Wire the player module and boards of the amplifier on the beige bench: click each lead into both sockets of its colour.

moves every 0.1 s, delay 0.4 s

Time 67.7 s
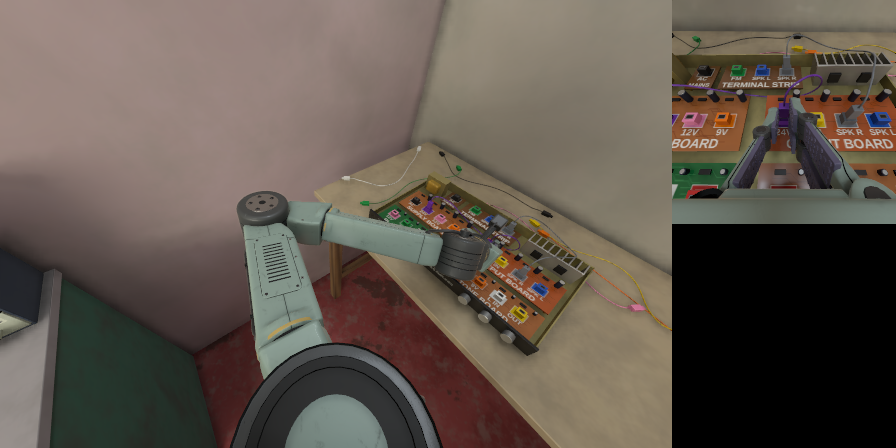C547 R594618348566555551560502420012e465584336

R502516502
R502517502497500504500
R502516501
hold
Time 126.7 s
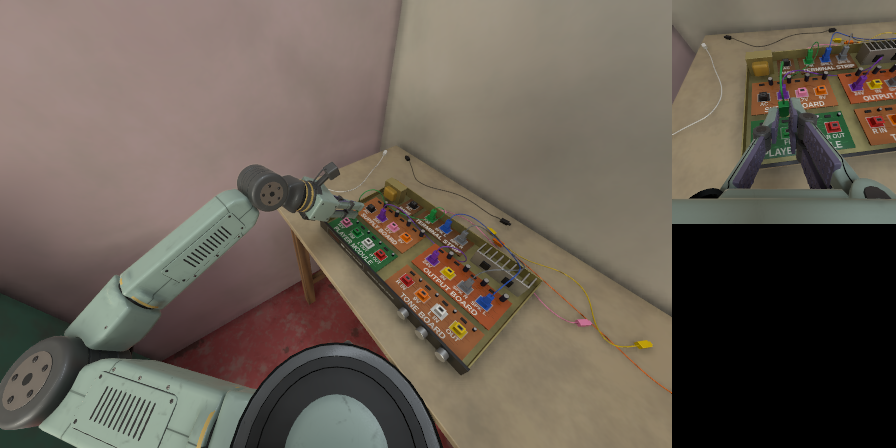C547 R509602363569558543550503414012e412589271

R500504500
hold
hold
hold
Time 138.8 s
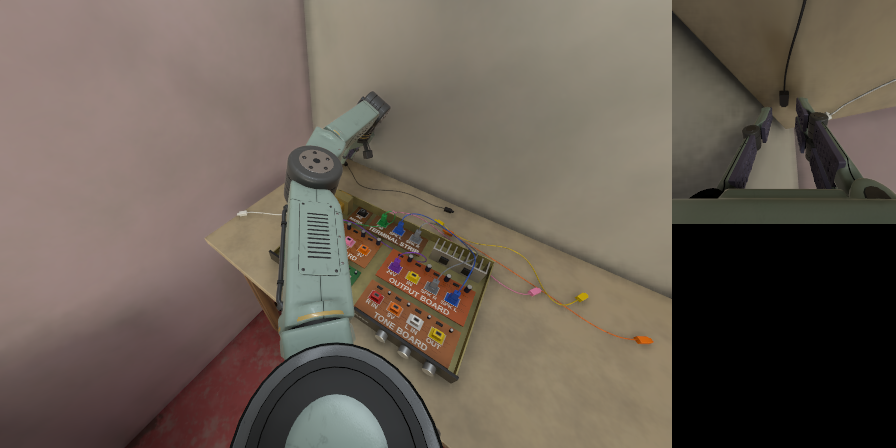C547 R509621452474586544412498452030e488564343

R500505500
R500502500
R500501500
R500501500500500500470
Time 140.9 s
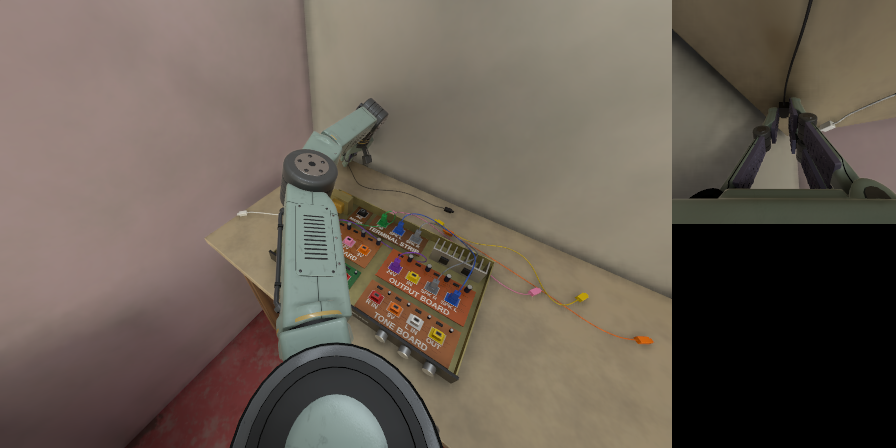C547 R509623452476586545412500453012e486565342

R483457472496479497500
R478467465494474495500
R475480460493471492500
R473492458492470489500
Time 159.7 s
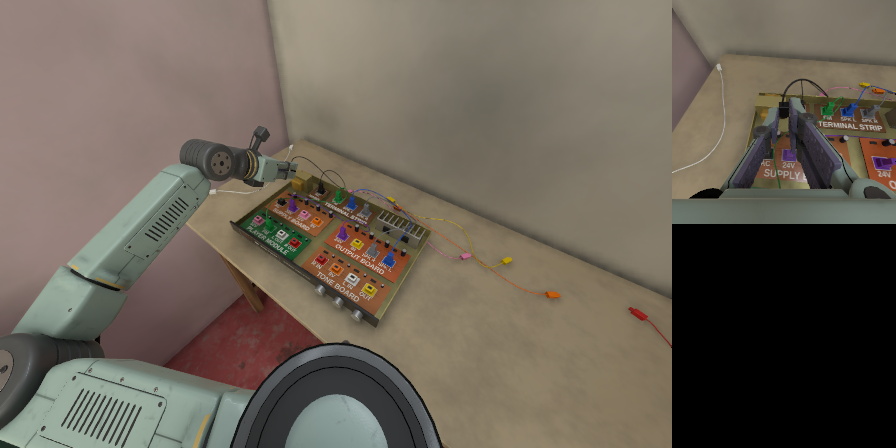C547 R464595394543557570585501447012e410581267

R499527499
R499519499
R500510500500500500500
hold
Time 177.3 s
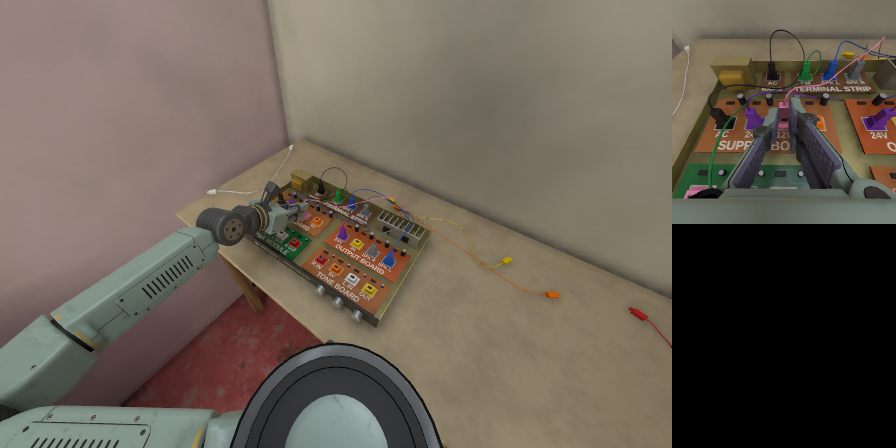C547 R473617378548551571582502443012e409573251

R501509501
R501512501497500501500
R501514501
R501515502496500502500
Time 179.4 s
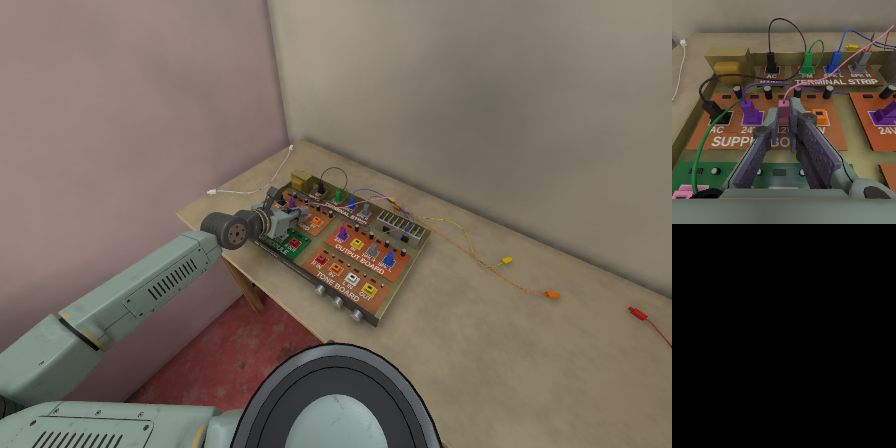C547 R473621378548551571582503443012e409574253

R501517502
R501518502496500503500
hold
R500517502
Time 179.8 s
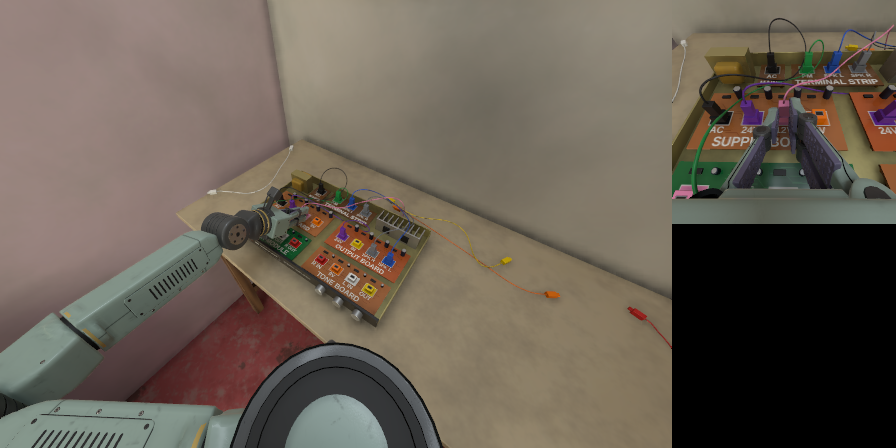C547 R473621379548551571582503443012e409574253

R500511501497500501500
R500504501499500500500
R500503501
hold
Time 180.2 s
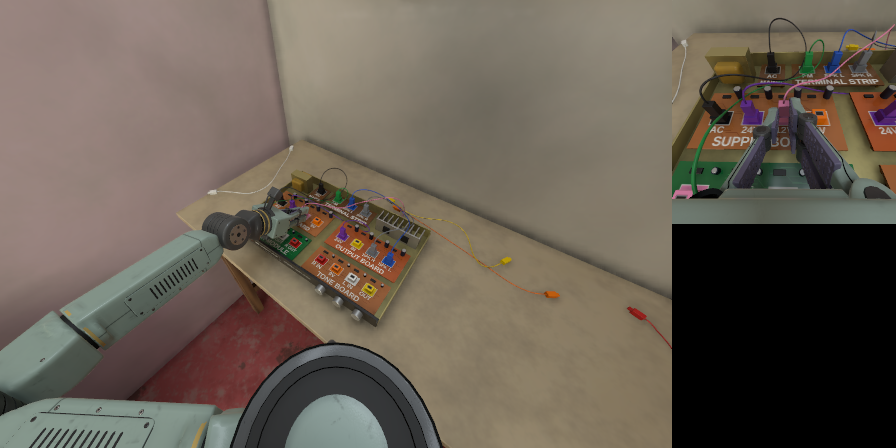C547 R473621379547551571582503443012e409573254

hold
R500501501
R500500500
R500499500
hold
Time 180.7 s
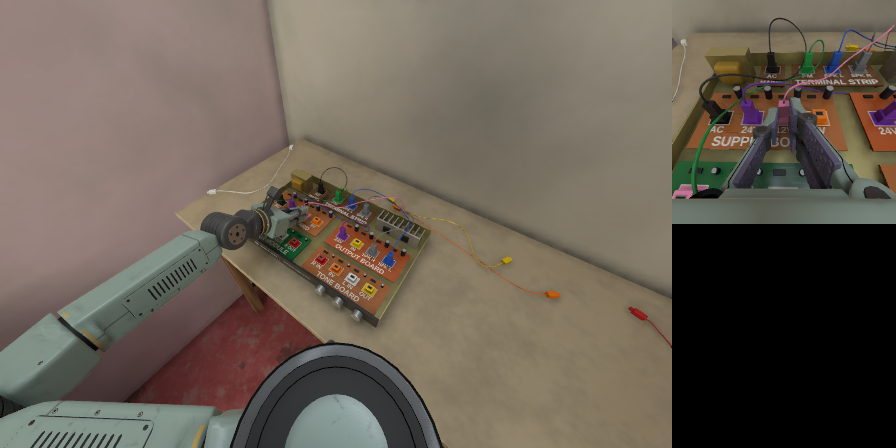C547 R473621378548552571582503443012e409573253

hold
R500500500500500500512
hold
hold
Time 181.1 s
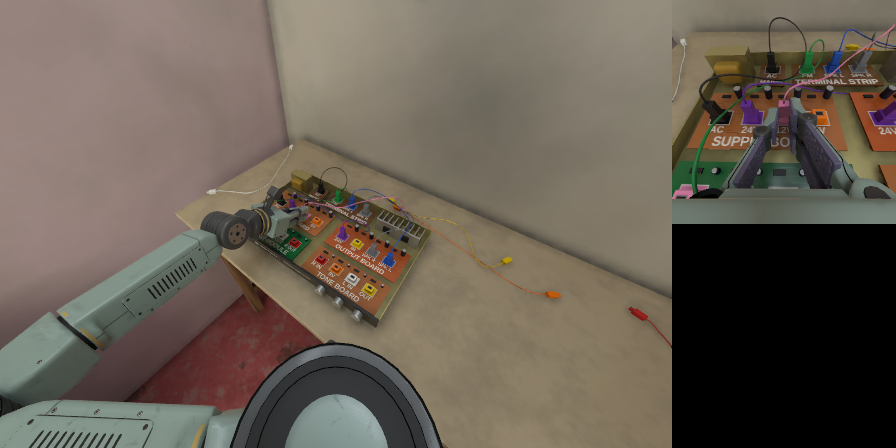C547 R473621378547552571582503443012e409573253

hold
R498498498498500502500
R497495495496500503500
R496488493493499505500
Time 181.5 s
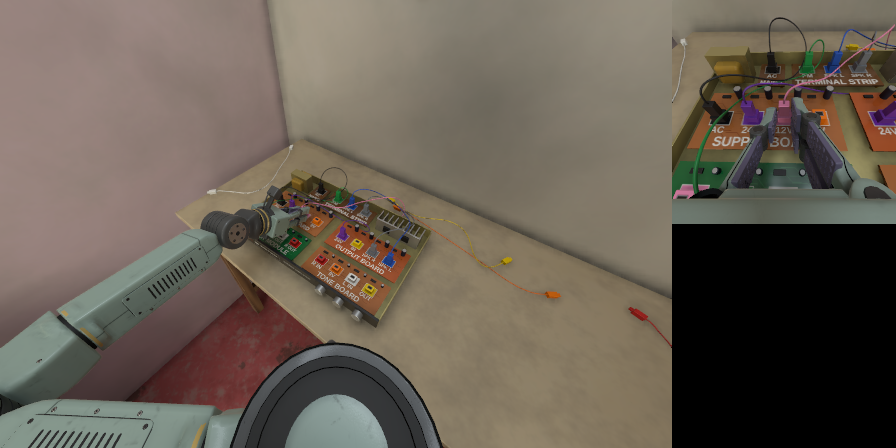C547 R473621378547552571582503443022e409573253

R495481492491499506500
R497471494492501505500
R502464497494503504500
R512461502492508505500
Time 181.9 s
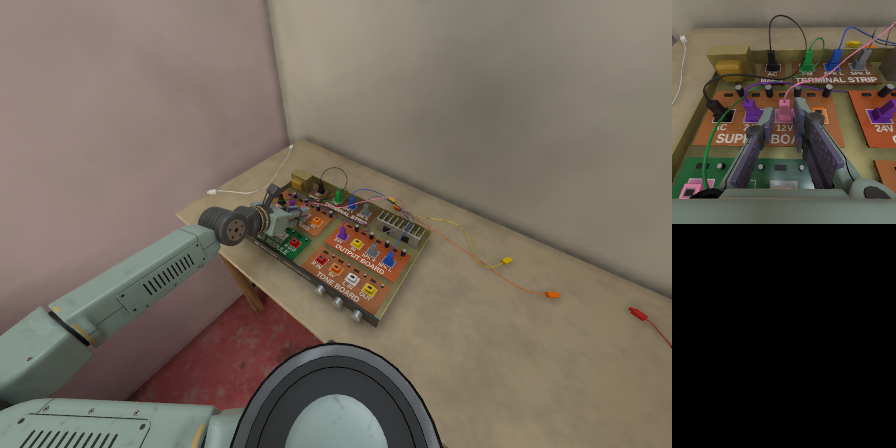C547 R472619377546556569582503443024e409570253

R525462506489514507500
R541470511485520511500
R556477514482525515500
R564487514482526520500
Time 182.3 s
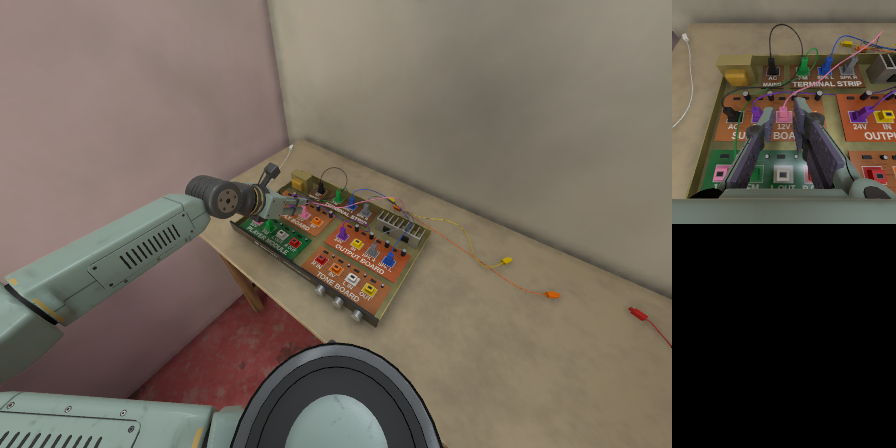C547 R472606375542567561581503441024e410557254

R566494514484525523500
R567498513486523525500e565482587
R566499512489519525500e571497581
R566501511491516526500e578507574
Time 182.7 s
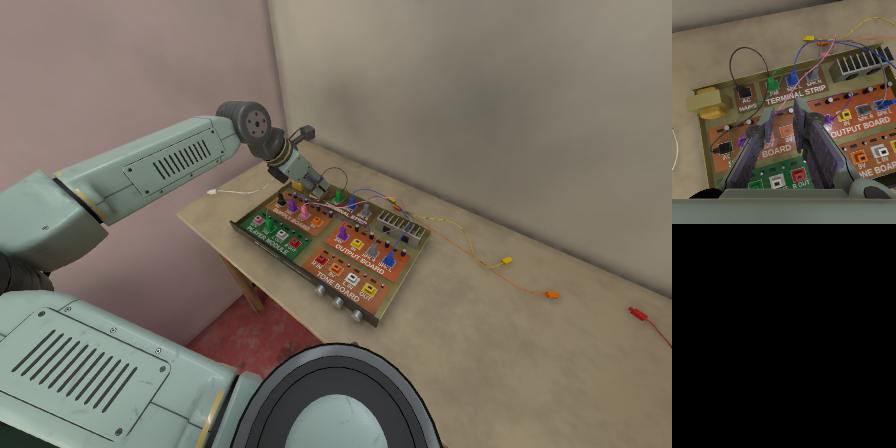C547 R490594379543585530559499419024e417545278

R565501510493513527500e588504562
R561503508495510526500e592499545
R553507506497507522500
R537514505499503516500
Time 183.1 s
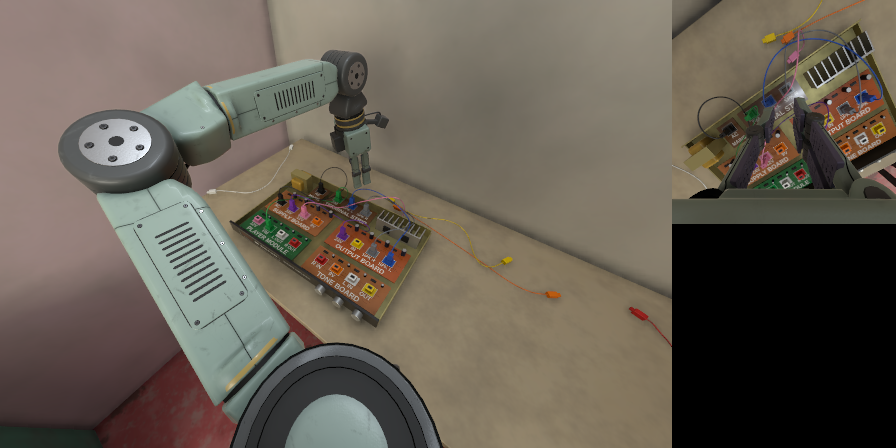C547 R518593385514599503531498405024e442537313

R520522503500501509500
R509526501500501504500
R502523501
R500517500
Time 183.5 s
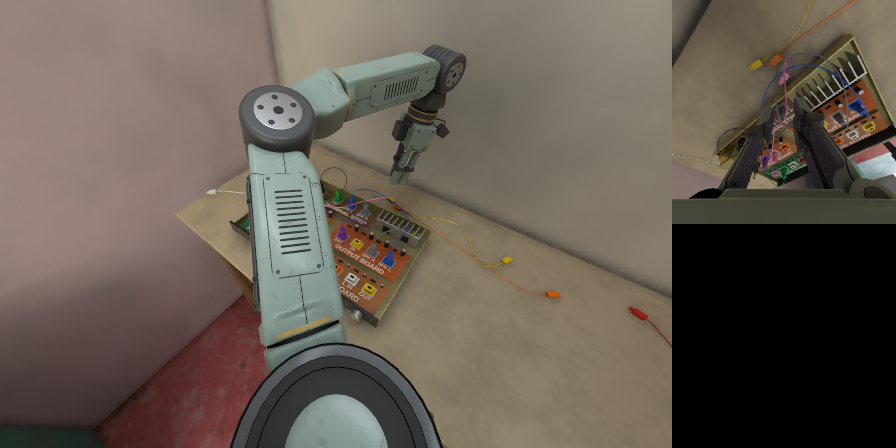C547 R541595388480598495519499402024e479538334

R500509500
hold
hold
hold
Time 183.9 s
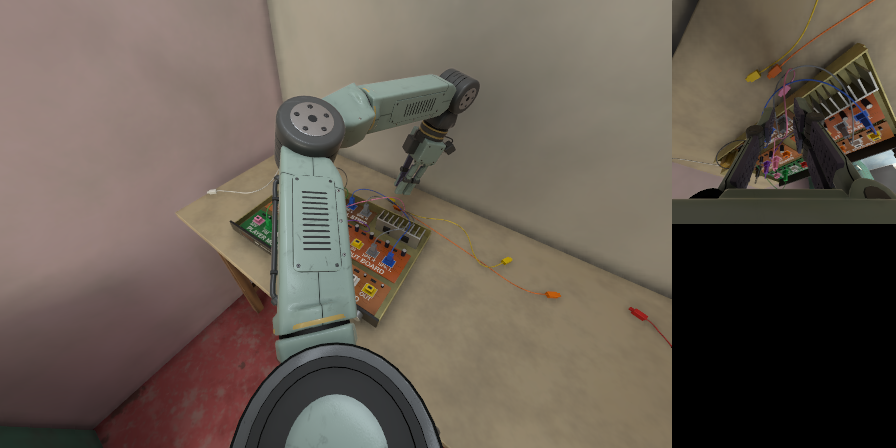C547 R545604389474596495518499402024e489542338

R499504500500500500497
R499508500
R499513500
R499515500
R498514499501500500500
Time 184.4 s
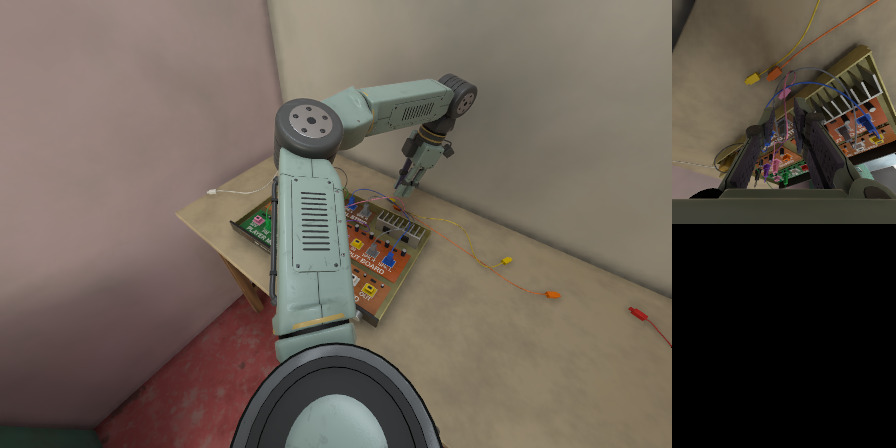C547 R545606388474596495518500402024e488543338

R498510499
R499505500
hold
hold
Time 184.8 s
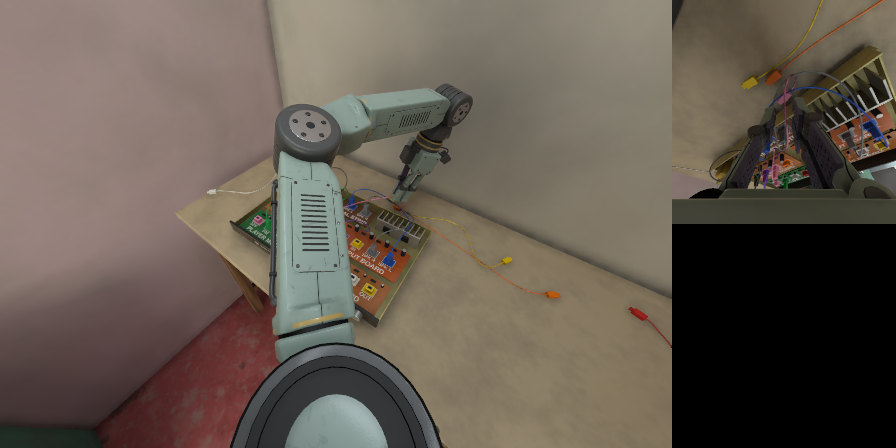C547 R545611388474596495518500402021e488545339

R500500500500500500479
hold
hold
hold
hold
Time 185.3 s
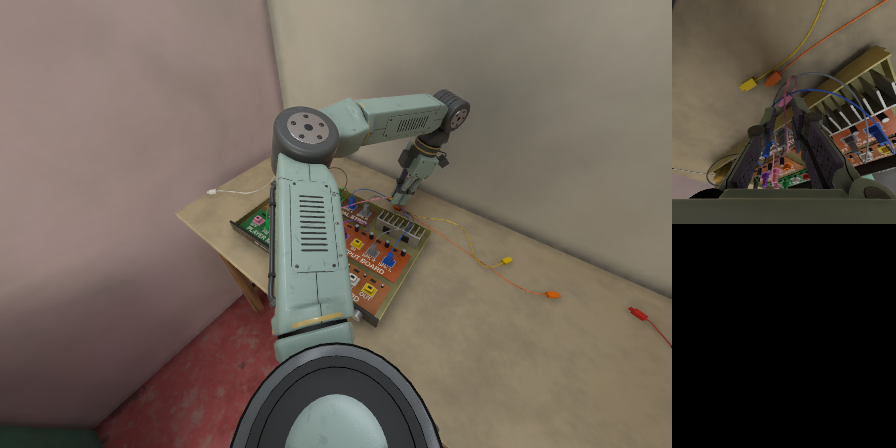C547 R544613388474596496518500402021e487546339

hold
hold
hold
hold
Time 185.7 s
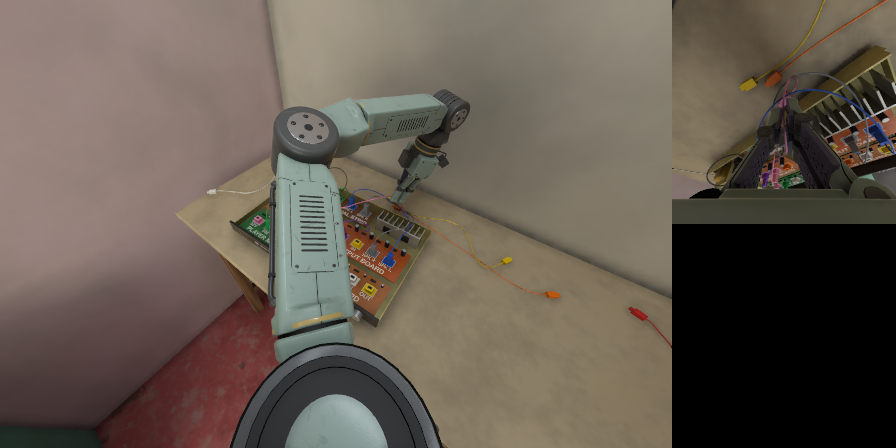C547 R544613388474596496518500402002e487546339

hold
hold
hold
hold
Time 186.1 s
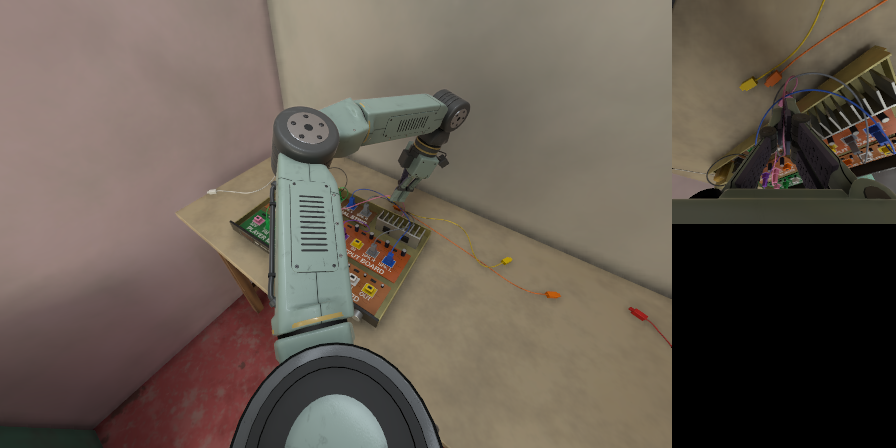C547 R544613388474596496518500402001e487546339

R500499502500500499500
R501497505
R501494510500500498500
R502492513500500498500
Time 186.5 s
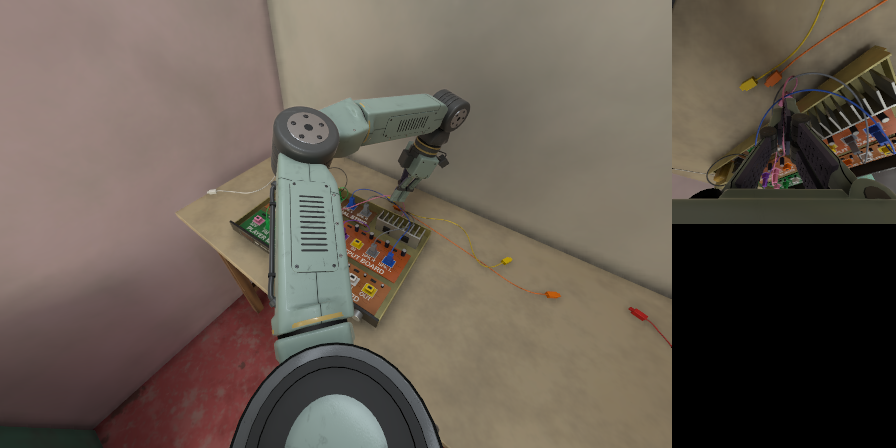C547 R544613388474596496518500402000e487546339

R501489517501500497500
R500486520501500496500
R498483523501499496500
R495482523501498496500
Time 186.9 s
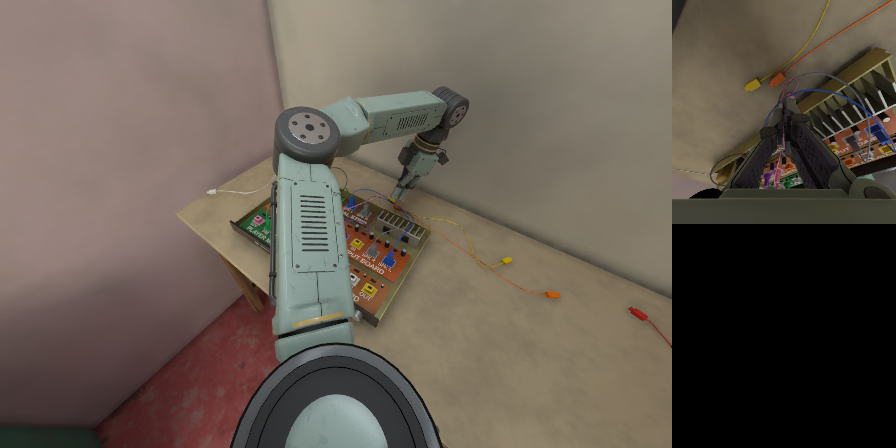C547 R544612390476597496518500402000e487546339

R492481524502498495500
R489481523502499494500
R485484522501499494500
R483486522501498494500
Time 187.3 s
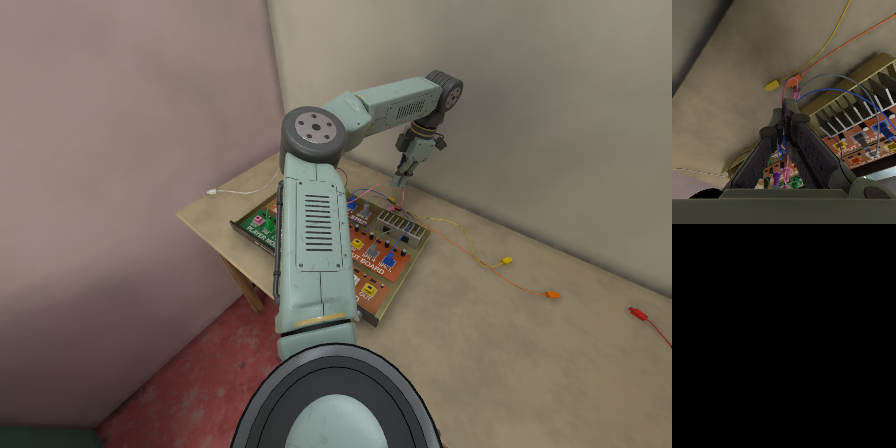C547 R544606399481598496518500402000e490546339

R482491521502498495500
R482494518502498495500
R482496516502498495500
R485497513502499496500
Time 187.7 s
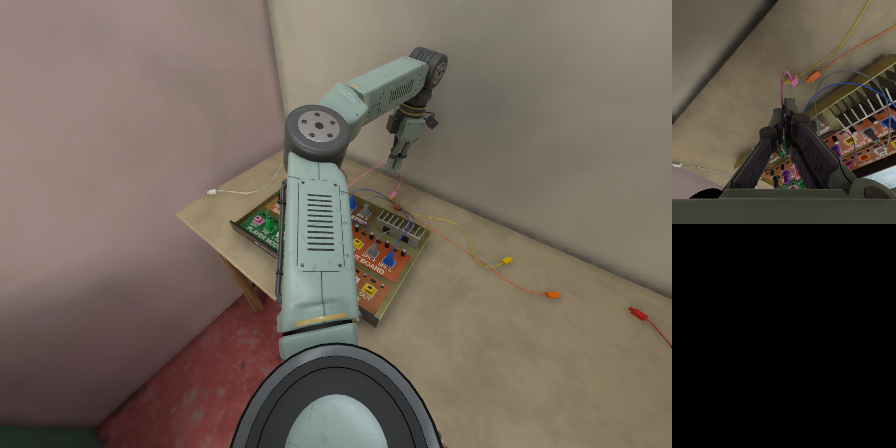C547 R540598408489599497521500402000e491546339

R490499509501499497500
R494499505
hold
R499500501501500500500
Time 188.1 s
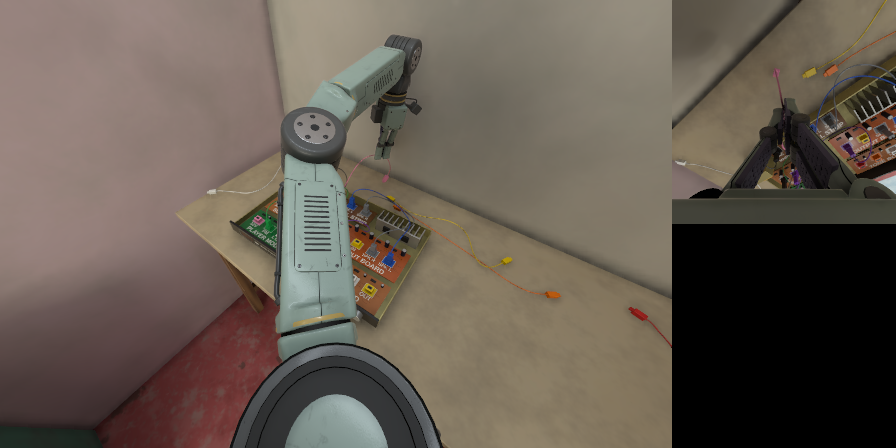C547 R532595416497600499524500403000e489547339

hold
hold
hold
hold
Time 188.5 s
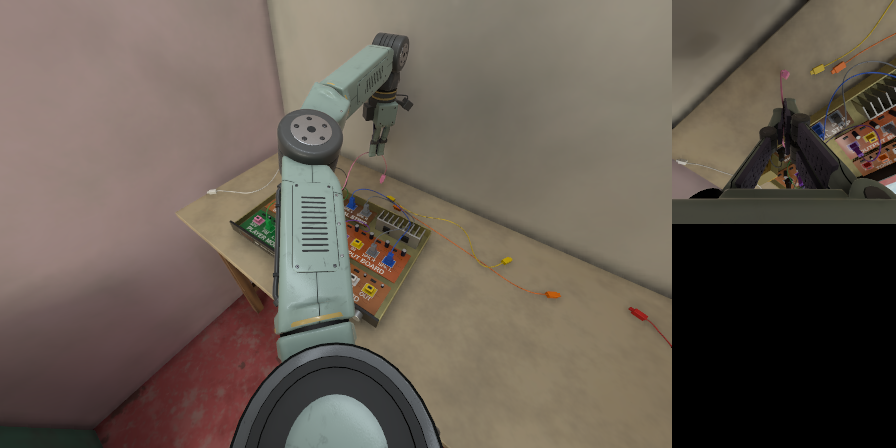C547 R529595419500600500525500403000e489547339

hold
hold
hold
hold
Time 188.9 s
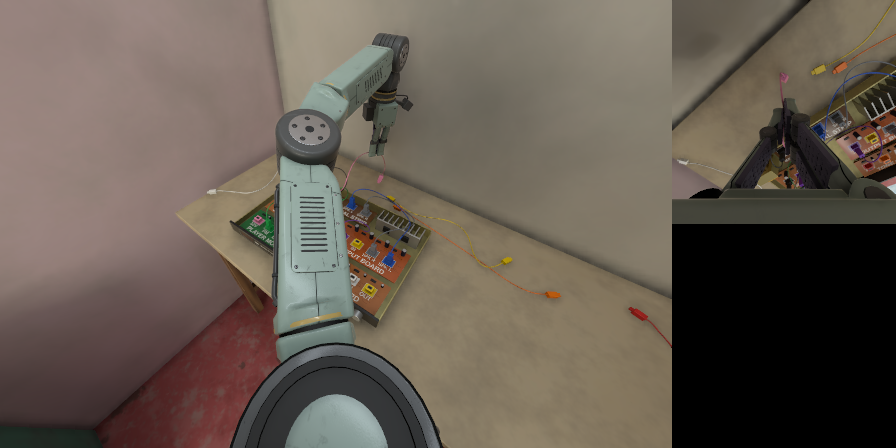C547 R529595419500600501525501403000e488547339

hold
R498500502500495500500
R495500504501490500500
R490501509505483500500
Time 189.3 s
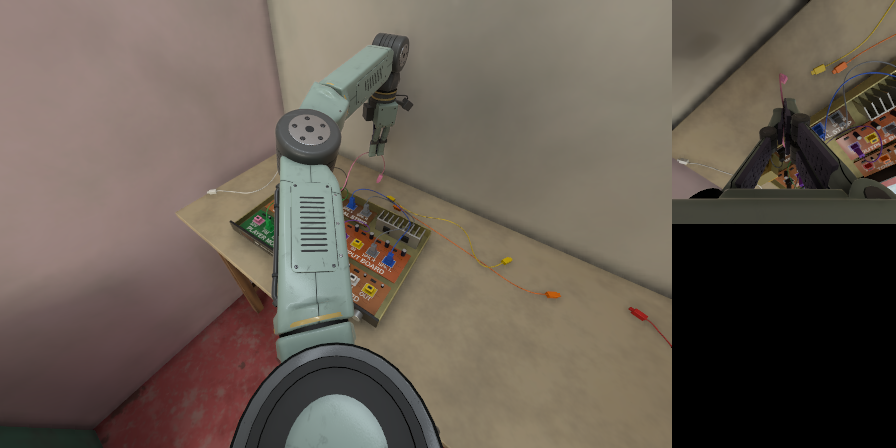C547 R529595419500600501525501403000e488547339

R485501514509477500500
R480503519513472501500
R479506519515472502500
R480509516516475504500
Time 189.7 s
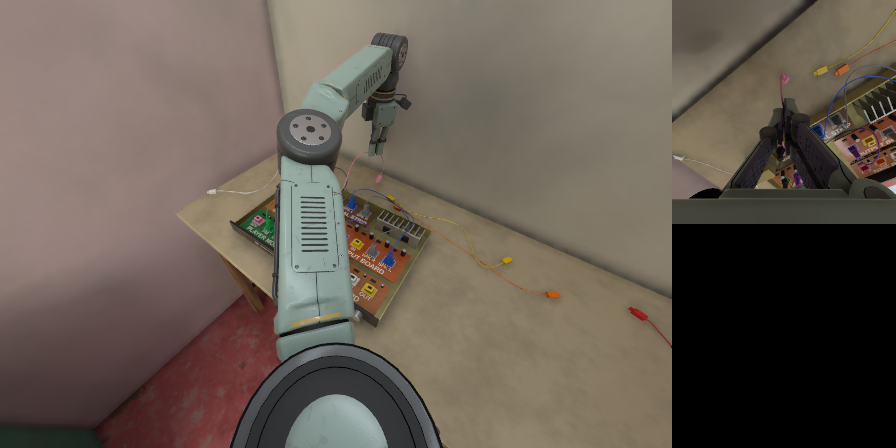C547 R528595420500600501531501405000e488547339

R484511510517478506500
R488513501517482507500
R493515491515487507500e481492491
R500516484513492507500e482501494
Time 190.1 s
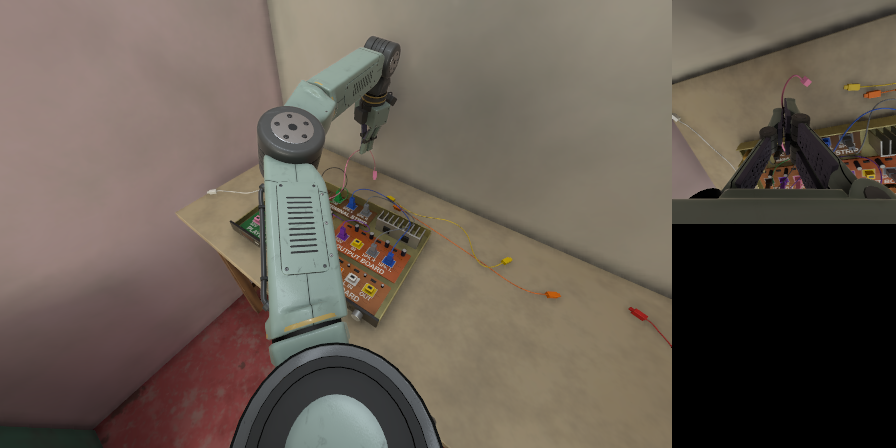C547 R521596427495598517564517425000e481545337

R509518480512495506500e485509498
R513520479510497506500e492508500
R512522480508498505500
R511525482507498504500
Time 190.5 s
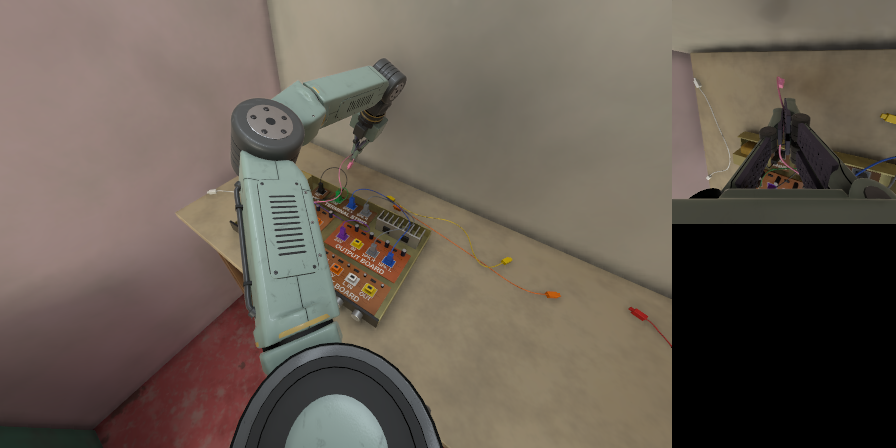C547 R515602428479591536578538450000e473541334

R509526485506498503500
R507524489504498503500
R505522492502499502500
R502516496
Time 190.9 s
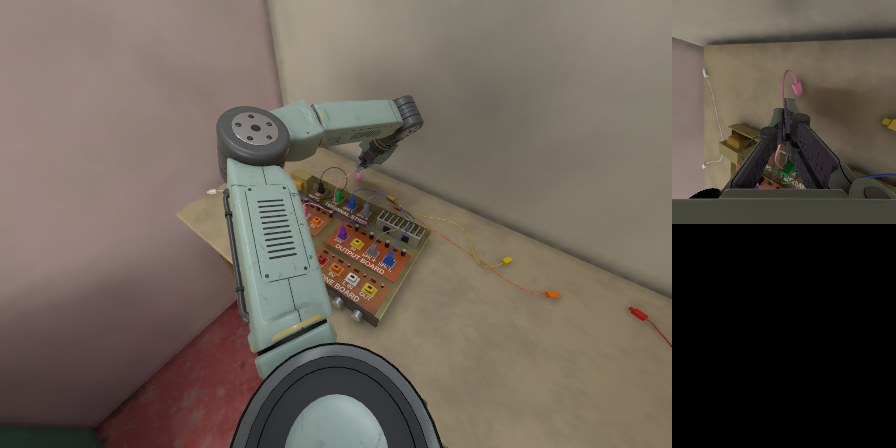C547 R519610419469582548576552461000e469544334

R500510498500500500522
R500505499
hold
hold
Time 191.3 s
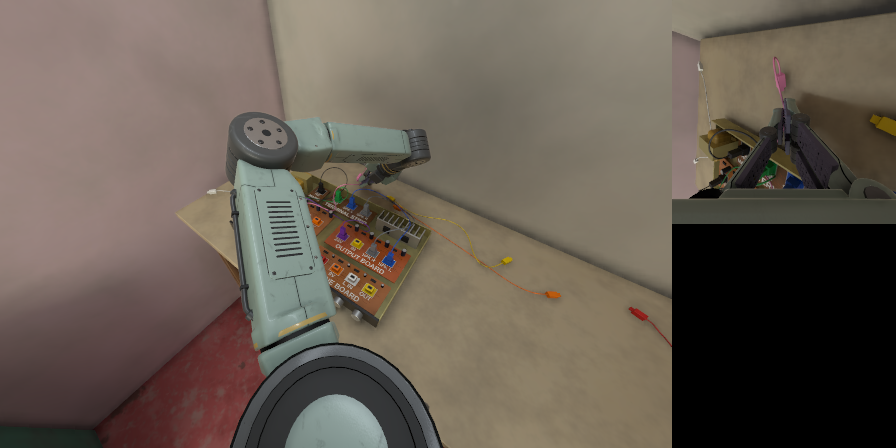C547 R523620414465577553575558467000e471547335

R500500500
hold
R500499500500500500508
R502494498498501499500
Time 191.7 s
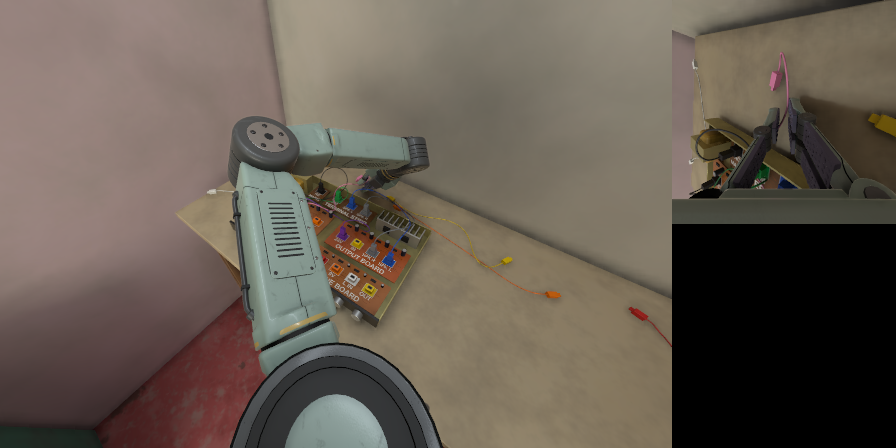C547 R523623414464577553575558467015e471548336

R503488496495502498500
R503481498489508497500
R501478503483515496500
R499477511478522496500
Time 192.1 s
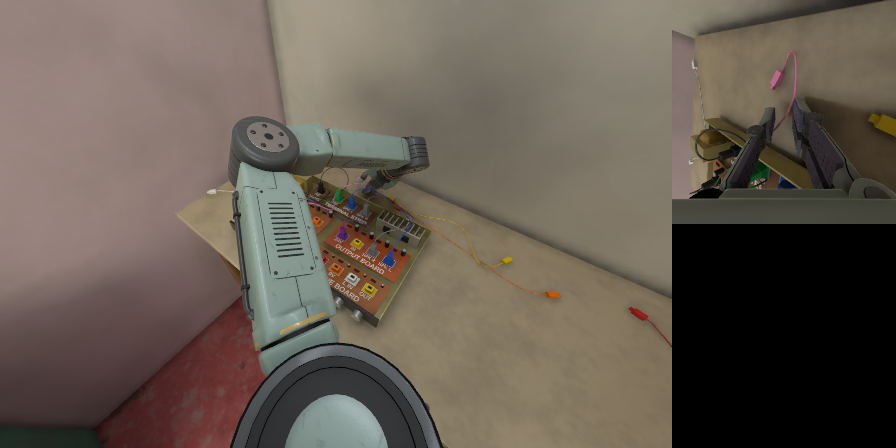C547 R523623414465577553575558467022e471548336

R497478517474528498500
R496483521473532501500
R496489521475532504500
R497493518480528505500
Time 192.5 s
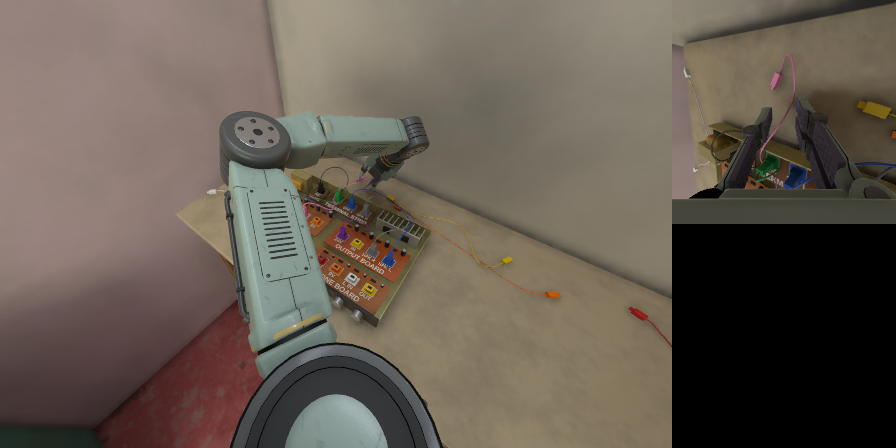C547 R524616413473585545572549450030e468546334

R498496512486521506500
R498499506494511504500
hold
R498500501501501501500
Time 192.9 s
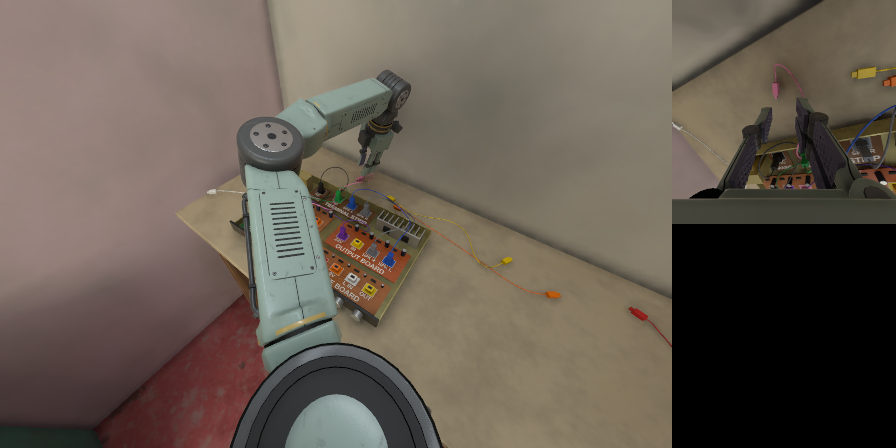C547 R522608421486597518542522412030e477550338

hold
hold
R500503503499496498492
R499508505498492496500
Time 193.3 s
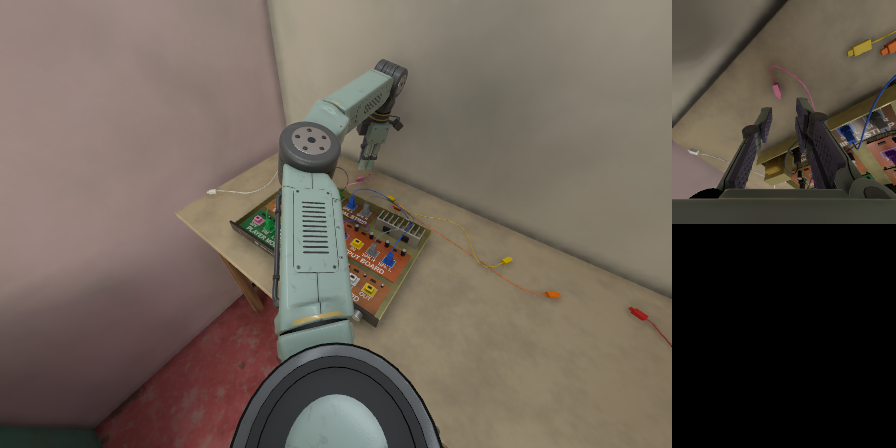C547 R522608424484598507523511403030e488553341

R499515508497488493500
R498519511497485491500
R499523511497485491500
R499525509498488493500
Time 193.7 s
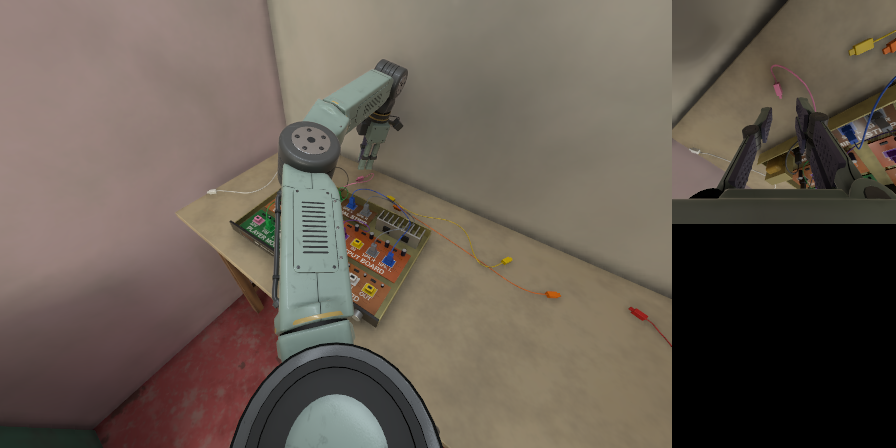C547 R522608425485599507524511404030e488553341

R500524505499492496500
R500521502
R500516501
R499510501501500500478
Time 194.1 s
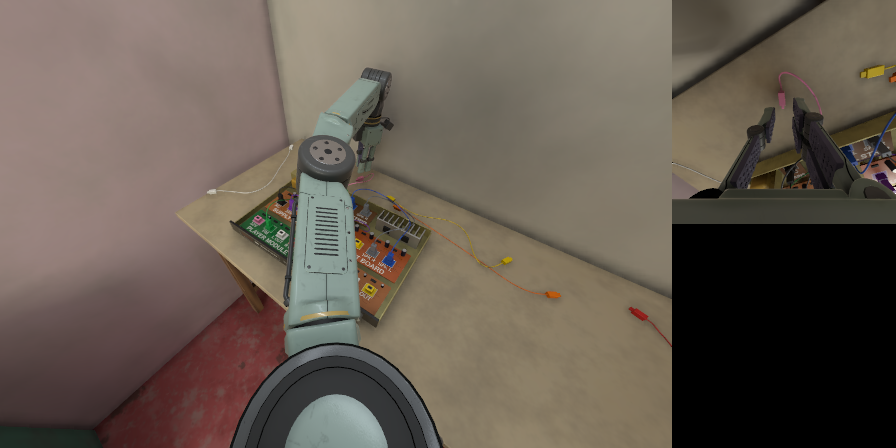C547 R521615429496600501544503410022e495560343

R500505500
R500502500
hold
hold
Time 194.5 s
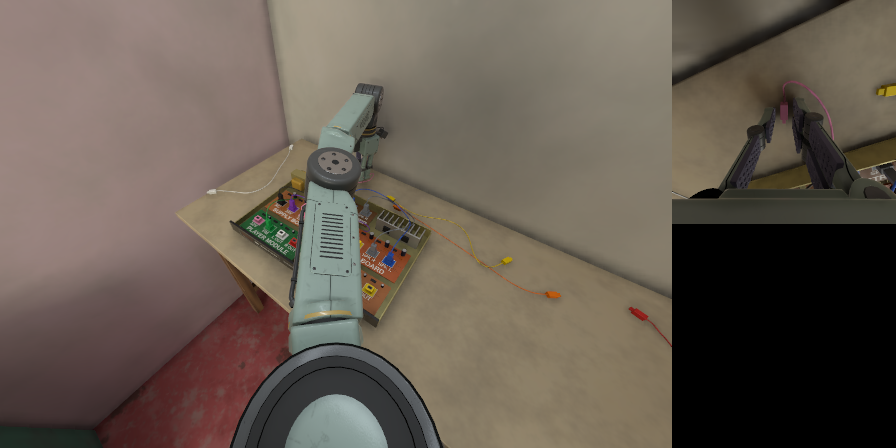C547 R521624430499600499550500413022e497565343

hold
hold
hold
hold
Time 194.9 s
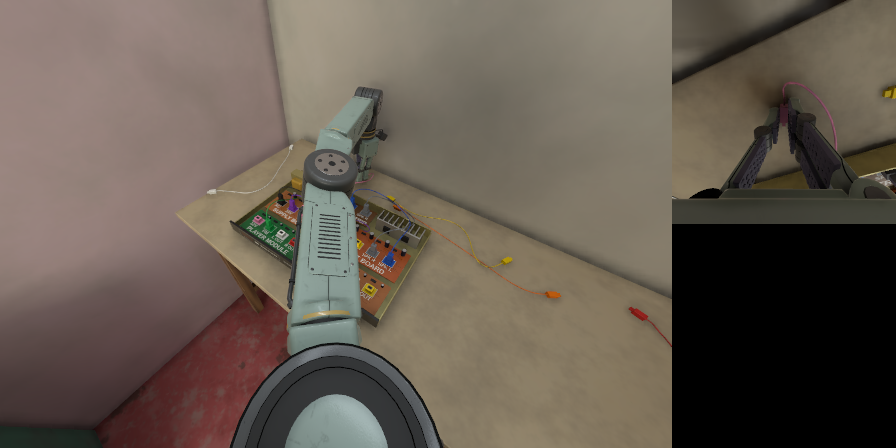C547 R521626430499600500550500413010e496566343

hold
R500497500500505499500
R500494501500511499500
R500494502503519501500
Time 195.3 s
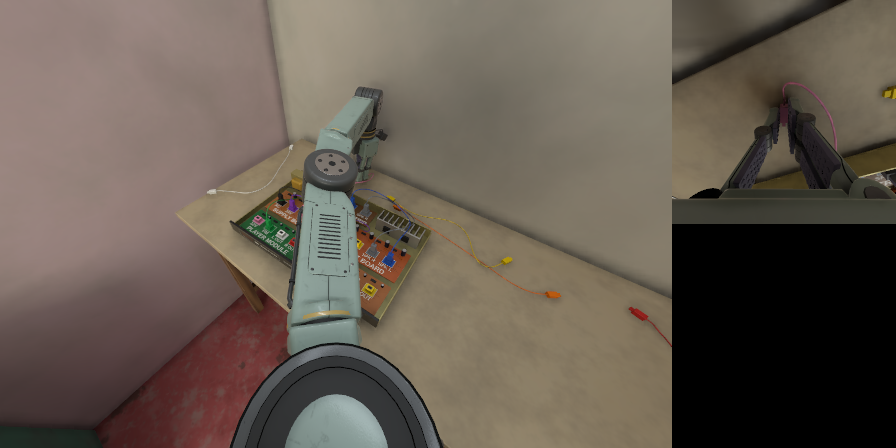C547 R521626430499600500550500413009e496566343

R502497502507525502500
R501498502512529502500
R500498502516530502500
R500499501521533499500
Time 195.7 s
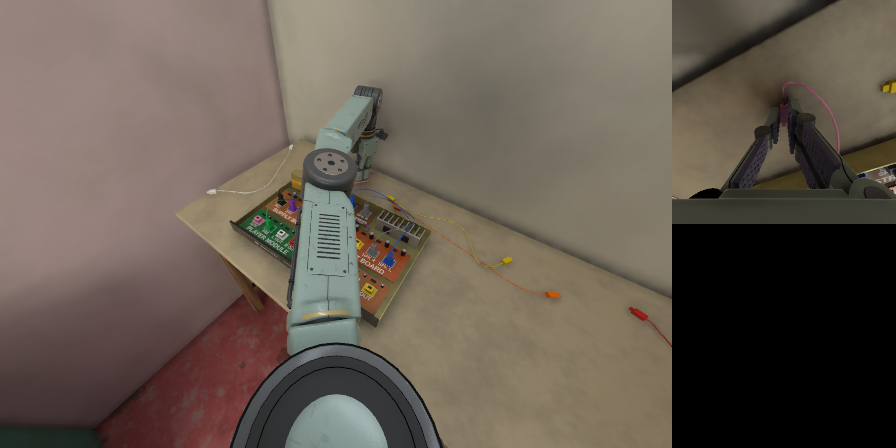C547 R521625430500600500543500410009e496565343

R500500501525537495500
R499500501529541491500
R499501502530542486500
R499501503526538483500
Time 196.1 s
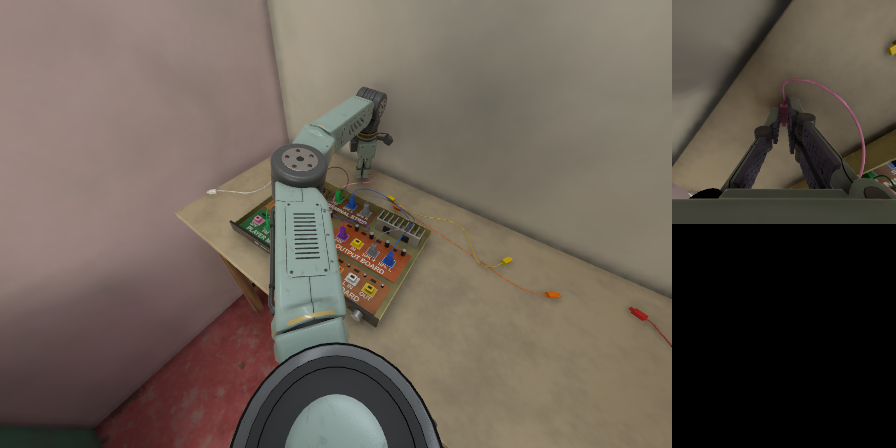C547 R521624431499599517504517402009e480562341

R497502504522533482500
R496502505517525484500
R496504504512518487500
R498504503507512492510
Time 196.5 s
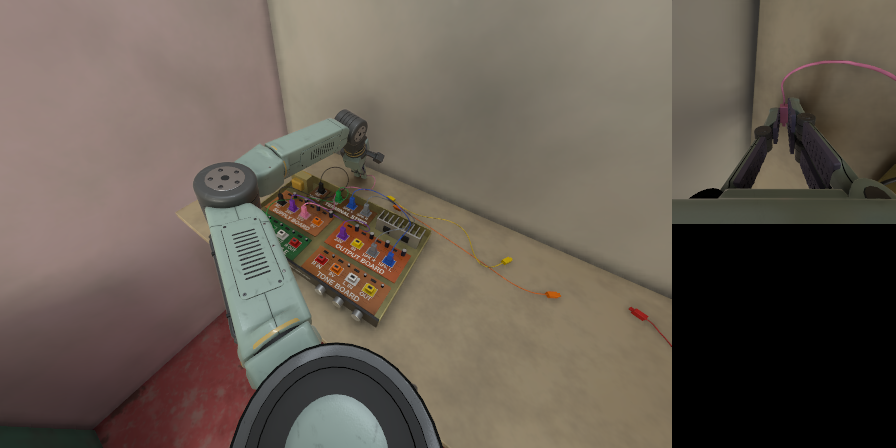C547 R522624432528584546458554427009e452567330

R500502501503506496500
hold
hold
R498501499
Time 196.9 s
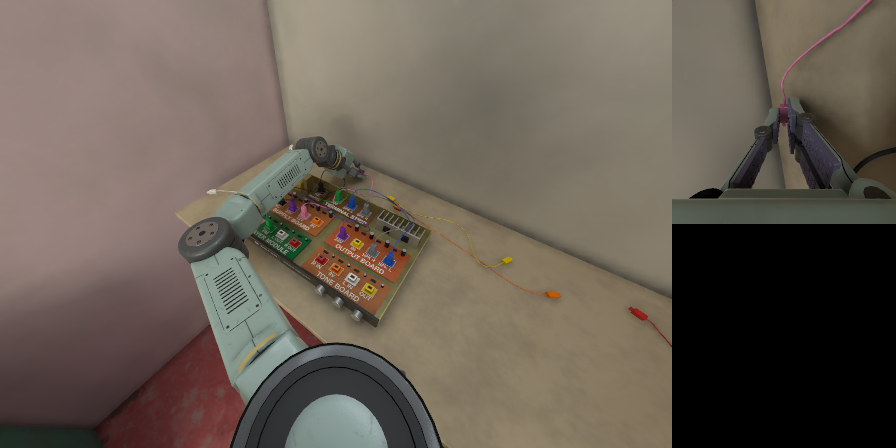C547 R520624433564561548452579463009e443590322

R495500497
R493499495
R492499495
R493497495500500500511
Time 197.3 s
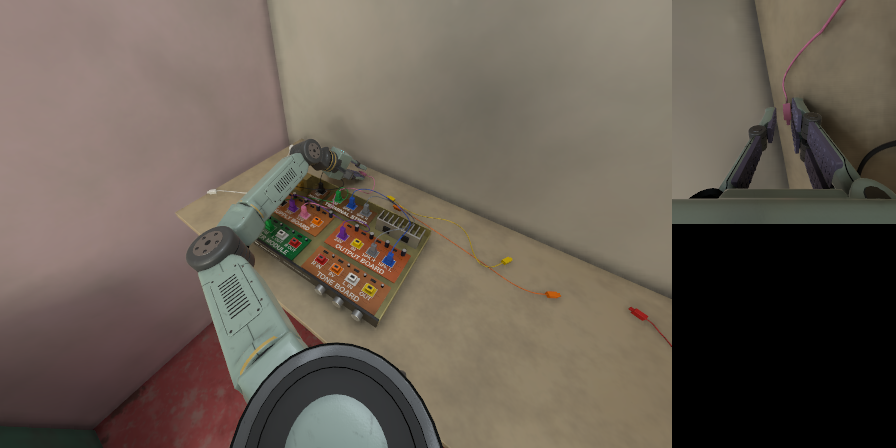C547 R520625433568557546453582468019e444594322

R495489497
R498484498500500502500
R500488500499499505500
R502495501499497510500
